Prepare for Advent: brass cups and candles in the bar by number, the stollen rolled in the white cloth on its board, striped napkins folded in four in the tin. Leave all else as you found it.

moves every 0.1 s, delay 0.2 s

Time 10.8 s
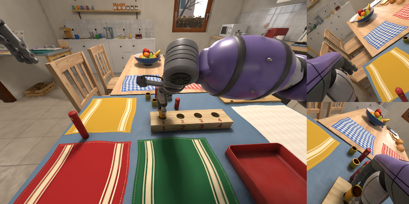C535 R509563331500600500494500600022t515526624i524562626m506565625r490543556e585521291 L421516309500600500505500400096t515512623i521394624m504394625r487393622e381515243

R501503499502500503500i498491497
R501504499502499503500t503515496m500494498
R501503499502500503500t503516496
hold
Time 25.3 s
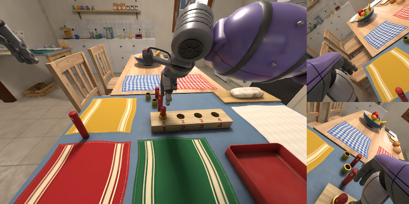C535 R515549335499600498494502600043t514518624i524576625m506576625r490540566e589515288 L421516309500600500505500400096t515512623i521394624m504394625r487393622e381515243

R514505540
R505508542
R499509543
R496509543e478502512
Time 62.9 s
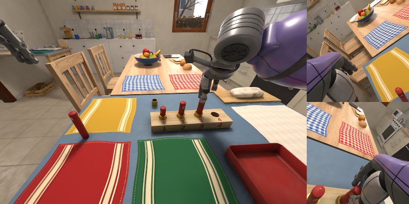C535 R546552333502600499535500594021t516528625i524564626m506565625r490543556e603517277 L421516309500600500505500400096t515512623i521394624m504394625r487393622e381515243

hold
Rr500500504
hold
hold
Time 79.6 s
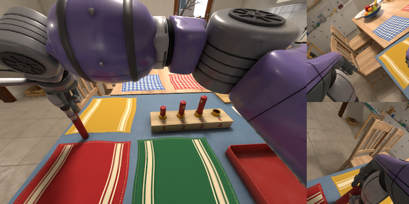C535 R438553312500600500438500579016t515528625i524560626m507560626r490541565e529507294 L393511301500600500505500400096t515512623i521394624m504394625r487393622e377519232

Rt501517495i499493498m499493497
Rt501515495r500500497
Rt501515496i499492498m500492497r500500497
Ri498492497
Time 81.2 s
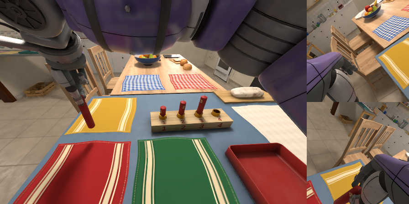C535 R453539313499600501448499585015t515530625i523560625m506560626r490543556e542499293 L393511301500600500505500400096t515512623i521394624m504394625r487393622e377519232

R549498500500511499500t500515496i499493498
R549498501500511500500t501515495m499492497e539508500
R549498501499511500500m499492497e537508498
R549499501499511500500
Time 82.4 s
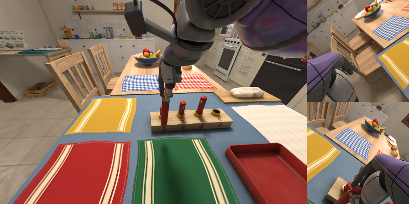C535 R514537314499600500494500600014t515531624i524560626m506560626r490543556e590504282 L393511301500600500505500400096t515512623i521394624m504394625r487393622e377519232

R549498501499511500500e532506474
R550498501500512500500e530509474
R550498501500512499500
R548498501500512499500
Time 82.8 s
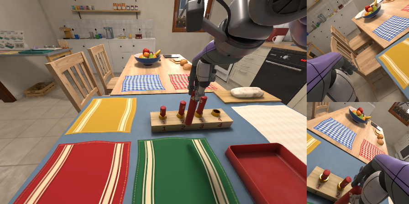C535 R535536314499600500510500599014t515531624i524560626m506560626r490543556e604506272 L393511301500600500505500400096t515512623i521394624m504394625r487393622e377519232

R544498503500513500500
R542498505500514500500
R539499513500513499500
R536499522500511499500
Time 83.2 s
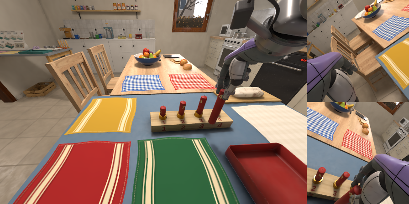C535 R553535315499600500528500596014t515531624i524560626m506560626r490543556e613511263 L393511301500600500505500400096t515512623i521394624m504394625r487393622e377519232

R525500532500509500500
R514501537500509500500e491498513
R505503534500508499500e488494516
R501505527500506499500
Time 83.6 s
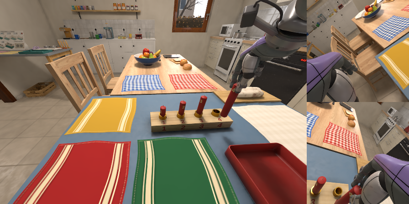C535 R564535327499600500541501591014t515531624i524560626m506560626r490543556e613513264 L393511301500600500505500400096t515512623i521394624m504394625r487393622e377519232

R500508516501503500500
R500511507
hold
hold
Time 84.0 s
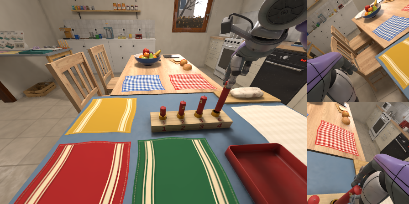C535 R565539335500600500547500588014t515531624i524560626m506560626r490543556e610513267 L393511301500600500505500400096t515512623i521394624m504394625r487393622e377519232

R499500500
hold
hold
R500501500501500499500
R500502500502500498500
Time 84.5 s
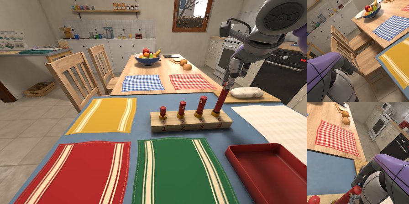C535 R565539335500600500546500589014t515531624i524560626m506560626r490543556e610513267 L393511301500600500505500400096t515512623i521394624m504394625r487393622e377519232

R500503500i498492497
R500503500
R501503500
R501503500t500510498i499494498m500494498
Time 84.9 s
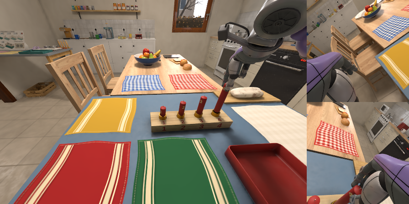C535 R565540335502600502546497589014t515531624i524559625m506560626r490543556e610514267 L393511301500600500505500400096t515512623i521394624m504394625r487393622e377519232

R500505500
R500507500
R500508500
R500508500
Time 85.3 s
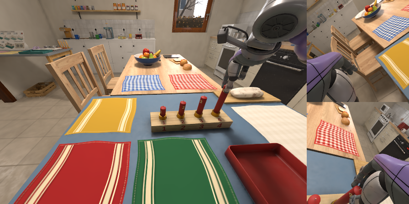C535 R565543335502600502546497589015t515530625i524559625m506559626r490543556e611515267 L393511301500600500505500400096t515512623i521394624m504394625r487393622e377519232

R500508500
R500508500
R500507500
R500505500
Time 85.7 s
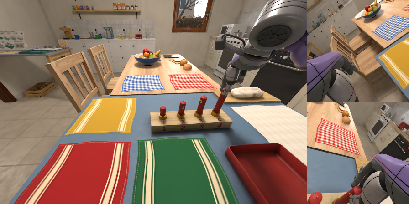C535 R565546335502600502546497589015t515530625i524559625m506559626r490543556e611516267 L393511301500600500505500400096t515512623i521394624m504394625r487393622e377519232

R500503500
hold
hold
Rt500509498i499496499m500496498
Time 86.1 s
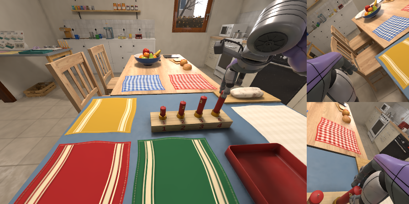C535 R565547335502600502546497589015t515530625i524559625m506559626r490543556e612517267 L393511301500600500505500400096t515512623i521394624m504394625r487393622e377519232

Rt500503499i500499499m500499499
Rt500499500i500501500m500501500
Rt500499500i500501500m500501500
Rt500498500i500502500m500502500
Rt500498500i500502500m500502500
Rt500495500i500506500m500507500r500499502
Rt500494500i500508500m500509500r500499505
Rt500497500r500498506
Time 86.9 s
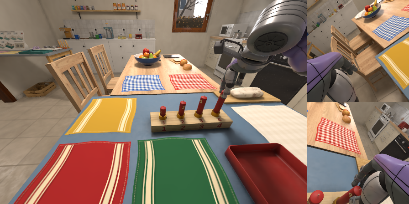C535 R565547335502600502546497589021t515527625i524562625m506563626r490543556e612517267 L393511301500600500505500400096t515512623i521394624m504394625r487393622e377519232

Rm500503499r500498506
Rr500499505
hold
hold
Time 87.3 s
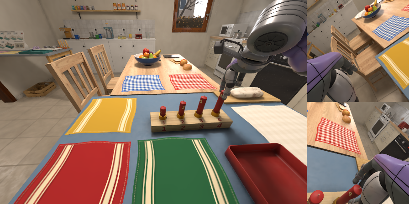C535 R565547335502600502546497589032t515523625i524570625m506570625r490540563e612517267 L393511301500600500505500400096t515512623i521394624m504394625r487393622e377519232

Rr500500501
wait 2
R500494500t500496499i500505500m500505500
R500487500t500490499i500511500m500511500
R500479500t500485500i500515500m500515500
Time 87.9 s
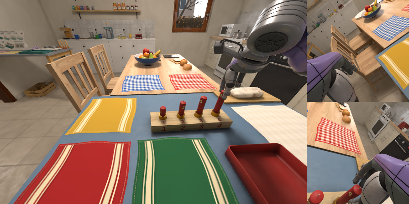C535 R565547335502600502546497589034t515522625i524571625m506571625r490540566e611517267 L393511301500600500505500400096t515512623i521394624m504394625r487393622e377519232

R500475500t500483500i500517500m500517500
R499473501500497500500t500482500i500517500m500517500
R498475503500493500500t501485500i499514500m500517500
R498480504500489500500t500487499i499512499m500513500
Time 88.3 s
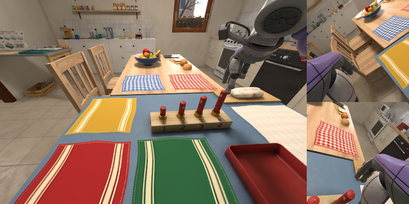C535 R565537335501600502545498589073t515503625i524591626m506592625r490540566e610513268 L393511301500600500505500400096t515512623i521394624m504394625r487393622e377519232

R498486504500487500500t500492499
R499488504499486500500
R498488505499485500500i500502500
R498488505499485500500
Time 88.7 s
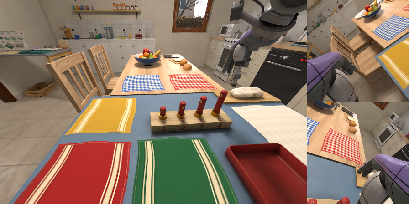C535 R564530336501600502529498596096t515490624i523603625m506604625r490540566e610512267 L393511301500600500505500400096t515512623i521394624m504394625r487393622e377519232

R498489505500486501500
R498489505500487501500
R498491504499488500500
R498492503499489500500
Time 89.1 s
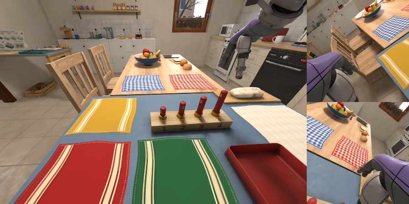C535 R563525338500600501509499600096t515489623i523605625m506604625r490540566e610511267 L393511301500600500505500400096t515512623i521394624m504394625r487393622e377519232

R498493503500491500500
R499495502500494500500
R499496502500496500500
hold
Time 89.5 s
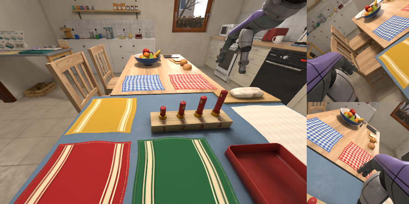C535 R562523340500600500496500600096t515489623i523605625m506604625r490540566e609511268 L393511301500600500505500400096t515512623i521394624m504394625r487393622e377519232

hold
hold
B499499500
B499497500
B499494500
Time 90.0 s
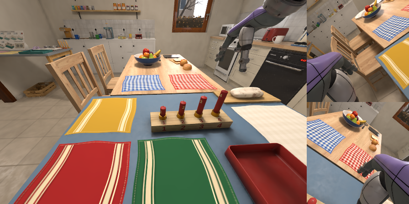C535 R562522340500600500494500600096t515489623i523605625m506604625r490540566e609511268 L393511301500600500505500400096t515512623i521394624m504394625r487393622e377519232

B499490500
R501501500 B498486500
B498483500
B497480500
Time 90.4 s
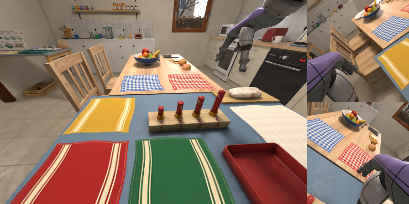C535 R563525334500600500495500600096t515489623i523605625m506604625r490540566e609514262 L393514296500600500505500400096t515512623i521394624m504394625r487393622e377522227

B497476500
B497474500
B497471500
B496469500
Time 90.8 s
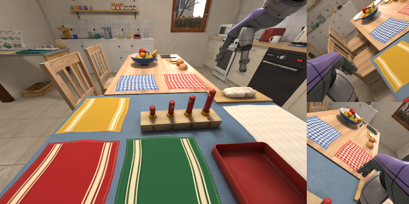C535 R569523338500600500495500600096t515489623i523605625m506604625r490540566e616512266 L399512301500600500505500400096t515512623i521394624m504394625r487393622e383520232

B495466500
B495465500
B495463500
B495461500
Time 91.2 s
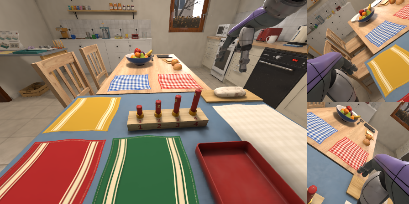C535 R565522338500600500495500600096t515489623i523605625m506604625r490540566e612511266 L396511300500600500505500400096t515512623i521394624m504394625r487393622e380519231

B495460500
B495458500
B494458500
R501500500 B494459500
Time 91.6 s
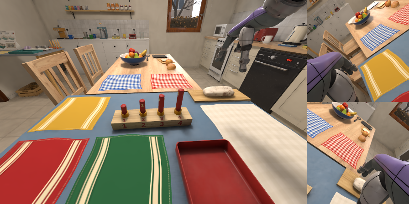C534 R567526342500600500494500600096t515489623i523605625m506604625r490540566e614515270 L398515303500600500506500400096t515512623i521394624m504394625r487393622e383523233

B494458500
B495459500
B495459500
B495460500
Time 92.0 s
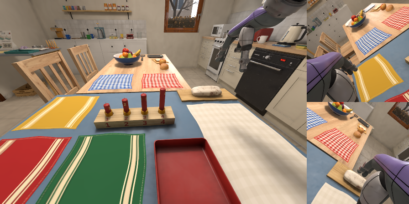C534 R564524341500600500495500600096t515489623i523605625m506604625r490540566e610513269 L394513304500600500504500400096t515512623i521394624m504394625r487393622e377521235

B495462500
B495464500
B495466500
B496467500
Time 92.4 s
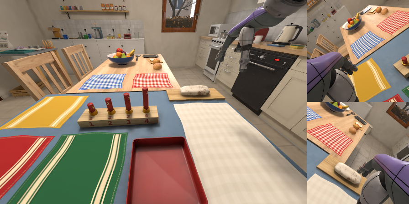C535 R565522338500600500495500600096t515489623i523605625m506604625r490540566e611511265 L395511301500600500504500400096t515512623i521394624m504394625r487393622e379519232

B496470500
B497472500
B497476499
B497478500
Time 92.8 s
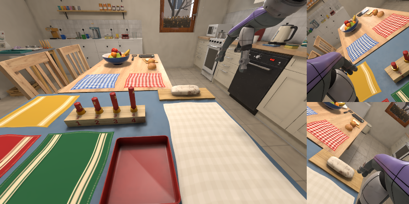C535 R564524336500600500497500600096t515489623i523605625m506604625r490540566e609513263 L394513303500600500502500400096t515512623i521394624m504394625r487393622e376521234

B497481500
B498484500
B499488500
B499492500
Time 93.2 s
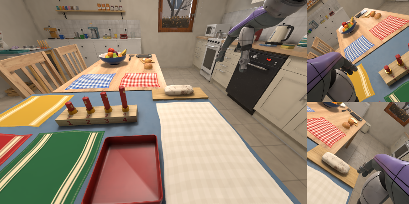C535 R565522339500600500495500600096t515489623i523605625m506604625r490540566e611511267 L395511302500600500505500400096t515512623i521394624m504394625r487393622e379519232

B499495500
hold
hold
hold
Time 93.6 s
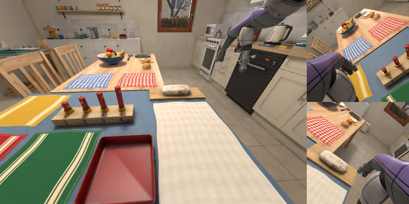C534 R562522341500600500493500600096t515489623i523605625m506604625r490540566e610511270 L393511300500600500507500400096t515512623i521394624m504394625r487393622e378519231

hold
Rr500499503
Rt500499500i499501500m499501500r500499519
Ri498501500r498521547
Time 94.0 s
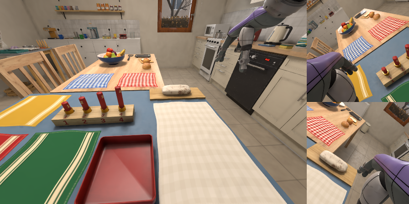C534 R562522341500600500493500600096t515489623i523605625m506604625r490540567e610511270 L393511300500600500507500400096t515512623i521394624m504394625r487393622e378519231

Rt500499500m498502500r497555551
Rr498561534
Rr500546508
Rr500520498
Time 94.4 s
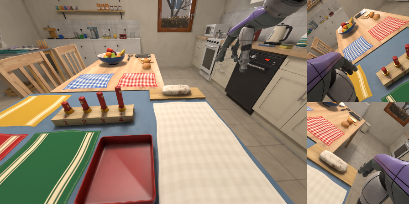C534 R562522341500600500493500600096t515488623i521605624m504606625r487586623e610511270 L393511300500600500507500400096t515512623i521394624m504394625r487393622e378520231

Rr500509498
hold
R499501501t500506501i500494501m500497500r500496500
R497503505m500495500
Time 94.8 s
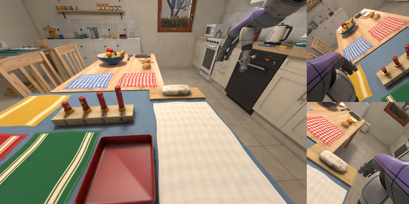C534 R562522341500600500493500600096t515488623i521605624m504606625r487607622e610511270 L393511300500600500507500400096t515512623i521394624m504394625r487393622e378520231

R494507511m500495500r500495500
R490511518t500502500m499500500r500497500
R486515523m500497500
R483518529r500499500
